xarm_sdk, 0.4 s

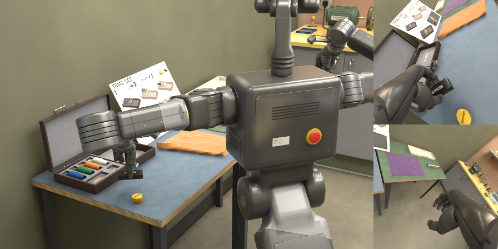R 401 -378 282, 1 0 -100, 99 -17 1, 36, tips 15 21 125, 21 72 125, 4 73 125, -12 73 122, -27 75 109. L 271 401 75, 0 0 -100, -98 20 0, 28, tips 15 -24 124, 23 -68 125, 6 -68 125, -10 -43 56, -22 -42 51. Base. Camera -1264 649 862, 89 -26 -37, -29 -96 -2
right.set_servo_cartesian([400.8, -378.3, 282.0, 179.6, 0.1, 80.2])
right.set_gripper_position(321)
right.move_thumb(15.2, 21.1, 124.7)
right.move_index(21.0, 72.2, 125.1)
right.move_middle(4.1, 72.6, 125.2)
right.move_ring(-12.4, 72.6, 121.7)
right.move_little(-27.5, 75.0, 109.0)
left.set_servo_cartesian([271.0, 401.4, 74.8, -179.9, 0.3, -101.4])
left.set_gripper_position(252)
left.move_thumb(15.2, -24.5, 124.0)
left.move_index(23.2, -67.9, 125.3)
left.move_middle(5.8, -67.9, 125.2)
left.move_ring(-10.0, -43.0, 55.9)
left.move_little(-21.7, -41.9, 50.9)
base.move(0.0, 0.0, 0.0)

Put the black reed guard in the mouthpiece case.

right.set_servo_cartesian([400.8, -378.3, 282.1, 179.6, 0.1, 80.2])
right.move_thumb(15.2, 21.3, 124.6)
right.move_index(20.9, 71.3, 125.4)
right.move_little(-27.4, 74.9, 109.0)
left.set_servo_cartesian([297.7, 437.0, 74.9, -179.8, 0.2, -82.3])
left.set_gripper_position(121)
left.move_thumb(17.2, -50.5, 116.0)
left.move_index(21.8, -53.7, 121.3)
left.move_middle(5.4, -54.9, 120.3)
left.move_ring(-10.1, -43.3, 55.7)
left.move_little(-21.1, -41.1, 51.6)
